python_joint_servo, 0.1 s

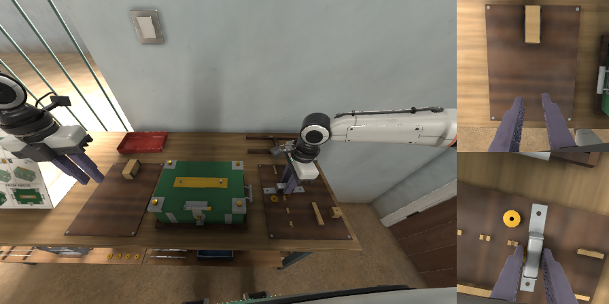R joints 98 52 -115 111 88 -71 -29, 424 -245 836, 1 0 -100, 100 -5 1, 28. L joints 91 67 -85 104 92 -97 40, 438 356 952, -1 0 -100, 5 -100 0, 28. Torso joints 347. Base. Head -6 46. Camera 150 -8 1317, 69 -7 -72, -10 -99 0
right.servo_j([1.716, 0.909, -2.006, 1.931, 1.537, -1.235, -0.513])
right.gripper.move(0.028)
left.servo_j([1.595, 1.169, -1.475, 1.810, 1.611, -1.688, 0.690])
left.gripper.move(0.028)
torso.move(0.347)
base.move(0.000, 0.000, 0.000)
head.move(-0.101, 0.799)

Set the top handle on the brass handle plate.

right.servo_j([1.717, 0.909, -2.006, 1.932, 1.537, -1.235, -0.512])
right.gripper.move(0.000)
